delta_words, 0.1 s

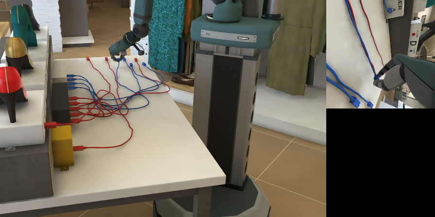R -209 582 1888, -4 75 66, -99 7 -14, 1, tips 15 35 124, 16 58 126, 7 44 68. Base. Camera 628, 1 41 91, 100 -2 0

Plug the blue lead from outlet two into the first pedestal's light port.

R left 9 up 36 near 29 ccw 3 tipright 1 close 1t501507498i500491497m500500497 B500500500
